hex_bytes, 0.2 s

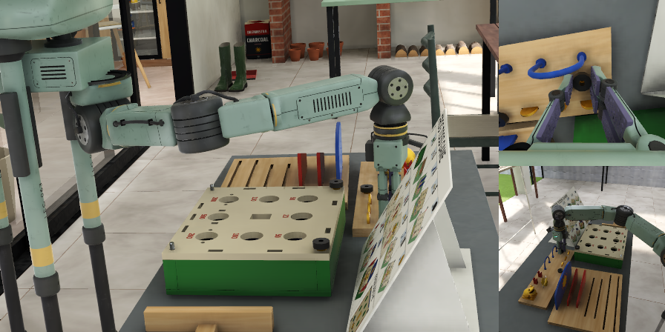R 237 570 1527, 0 100 0, -32 0 -95, 25. Base. Camera 611, -2 29 96, 100 7 0

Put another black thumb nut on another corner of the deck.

80080070C800800800FF0800800800
